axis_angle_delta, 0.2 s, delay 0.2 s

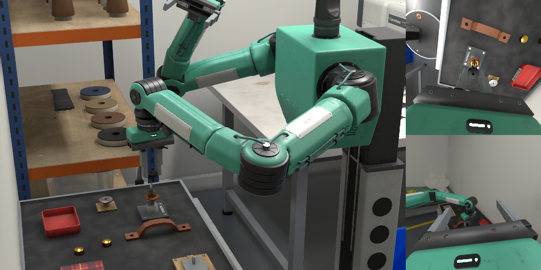R 449 -30 476, 53 84 -11, 81 -46 36, 110. L 590 184 125, 0 0 -100, 98 20 0, 25. Camera 792 1690 817, -20 -91 -37, -98 22 -1

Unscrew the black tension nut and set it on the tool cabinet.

right position: 0.0 -0.1 0.0; rotation: 0.58 -0.81 0.09 0.1
left position: -1.0 -6.5 -4.2; rotation: 0.08 0.15 -0.99 0.2; gripper: 1.3
